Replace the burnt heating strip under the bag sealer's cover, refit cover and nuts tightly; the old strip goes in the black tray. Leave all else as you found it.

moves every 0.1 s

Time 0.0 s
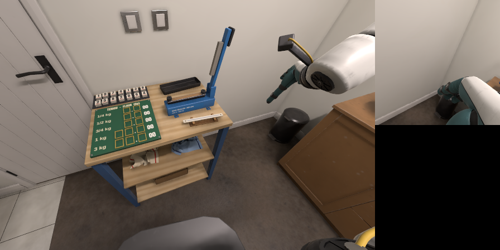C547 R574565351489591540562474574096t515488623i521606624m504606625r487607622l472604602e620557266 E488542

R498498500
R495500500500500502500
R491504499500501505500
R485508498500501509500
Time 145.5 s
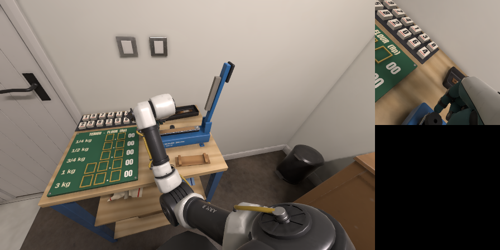C542 R468615367500600500459500591017t517525625i515570625m507544574r490540566l478539559e498620291 E465537

hold
hold
hold
Rt500501500i500499500
R500499500t500505500i500495500
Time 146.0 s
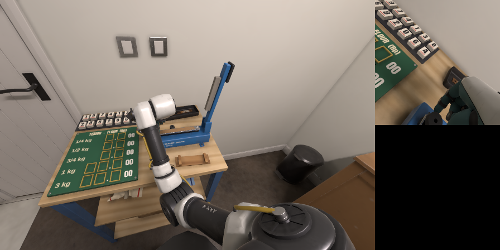C542 R468615367500600500459500591018t515524624i515569625m507544574r490540566l478539559e498620291 E465537

hold
Rt500505500i500495500
Rt499500500i500498500
Rt501514496i502485496m500500499r500501498l501501499
Rt503528489i505472488m500500497r500500497l501501497
Rt504537483i507463481
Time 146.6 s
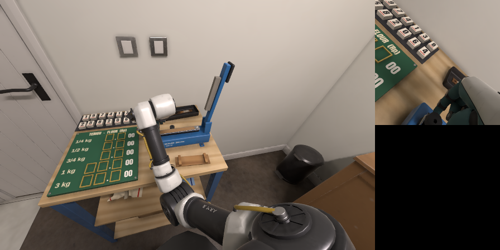C542 R468616368500600500459500591011t515529624i515565625m507544573r490540565l479540558e498620291 E465537

Rm500500497r500500497
Rt505537483i507464482m500500497r500500497l500500498
R500498498500503500500m500500497r500500497l500500498
R500498498500509500500m500500497r500500497l500501498
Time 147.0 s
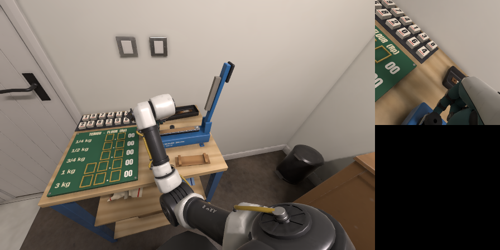C542 R468616368500600500462500592010t515530624i515564625m507544568r490540561l479540555e498620291 E465537

R499498498500514500500
R500497498500516500500m500500497r500500497l500501498
R500497498500515500500
R501498498500515500500m500500497r500501498l500501498
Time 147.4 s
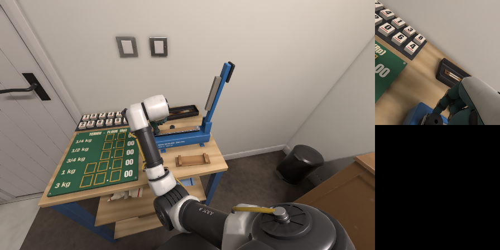C542 R468616367500600500481500598010t511530624i516564625m507544565r491540558l478541553e494619288 E465537

R501498498500516499500
R501497498500516499500t511536483m500501498r499501499l500501498
R501497498500514499500
R501498498500510500500t513536483r499501499
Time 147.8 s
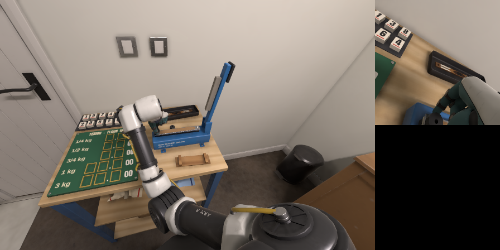C542 R468616367500600500498500600010t510530624i516564625m507545563r490541557l478542551e491617287 E465537

R501497498500507500500
R501497498500506500500
R501498498500506500500r500502499
R501498498500506500500
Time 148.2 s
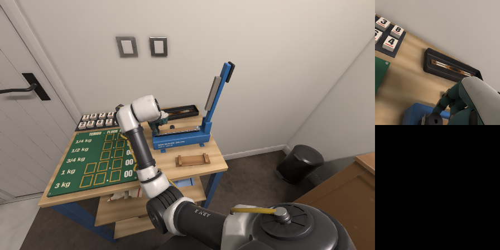C542 R468616367500600500507500600010t511530624i516564625m507545563r490542556l478542551e490617286 E465537

R501497498500506499500
R501497498500506499500t513537482
R501498498500506500500
R501498498500506500500
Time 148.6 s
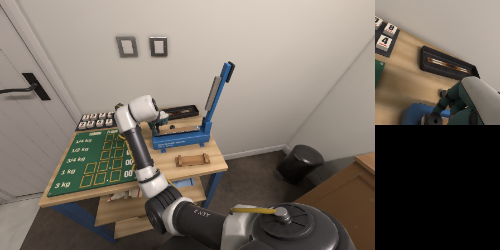C542 R468616367500600500514500599010t512530624i516564625m507545563r490543556l478542550e489616286 E465537

R500498498500506500500
R500497498500506500500
R500498499500499500500
hold
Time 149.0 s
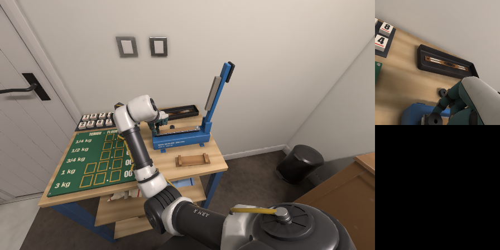C542 R468616368500600500516500599010t513530624i516564625m507545563r490543556l478542550e488616286 E465537

Rt513537482i506465483
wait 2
Rt509526491i503476491
R500497498t502506499i500494499
R500496498t500498500i500501500
R500495498t500497500i501503500
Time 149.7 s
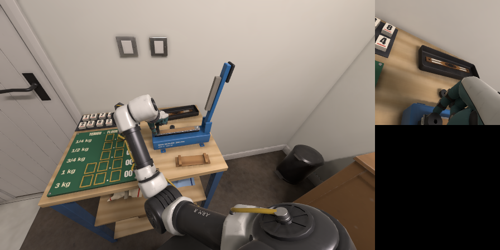C542 R468615368500600500516500599013t512528624i515566626m507545563r490543556l478542550e489616286 E465537

R500490498t501493500i501506500m500500501r500499501l500500501
R500485499t502482499i500518499m500499505r500498504l500498504
R500482503500500497500t502485500i500516500m500500506l501498506
R502483509499500493500t501491500i499509500m499500506r500499506l500499503
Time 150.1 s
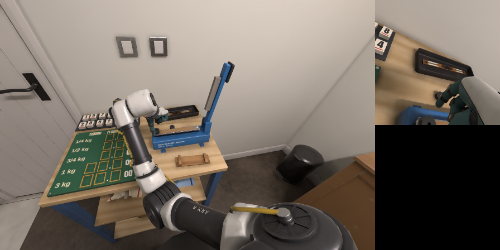C542 R468610369502600500516500599037t514512624i516583625m507544568r490541559l478540555e487614289 E465537

R505484519497500489500t501498500i499500500m499500506l501498503
R509487529497500486500r500500504l501498503
R512493538497500483500m500499504r500500502l501499504
R514501540497499482500r500500502l500500502
